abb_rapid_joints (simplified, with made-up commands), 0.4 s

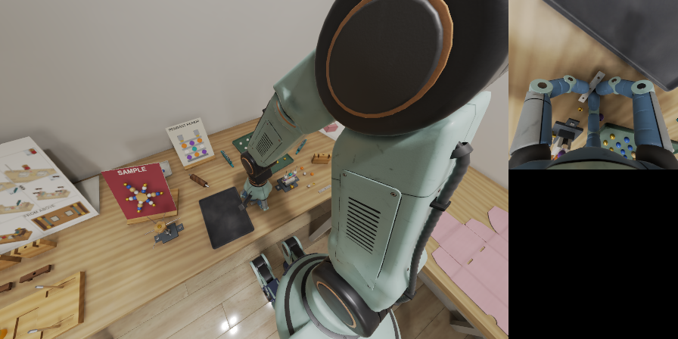R joints -6 7 138 -3 24 9, 284 35 1, -1 0 -100, 100 0 -1, 10, tips 0 -15 133, 10 7 132, -10 7 132. Torso joints 166. Base. Head -28 55. Camera 44 176 605, 51 -27 -82, -47 -88 0
MoveAbsJ [-6.5,7.4,138.4,-3.2,23.6,9.1], v10, fine, tool0;
g_MoveTo 10.4;
Set_thumb [0.0,-15.3,132.5];
Set_index [10.4,7.1,132.3];
Set_middle [-9.6,6.6,132.1];
Set_torso [166.3];
Set_base [0.0,0.0,0.0];
Set_head [-27.9,55.1];

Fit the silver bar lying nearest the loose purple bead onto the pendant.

MoveAbsJ [-6.6,3.9,137.9,-2.8,27.5,8.8], v60, fine, tool0;
g_MoveTo 8.4;
Set_thumb [0.0,-13.8,131.9];
Set_index [9.3,5.2,131.8];
Set_middle [-9.0,5.7,131.9];
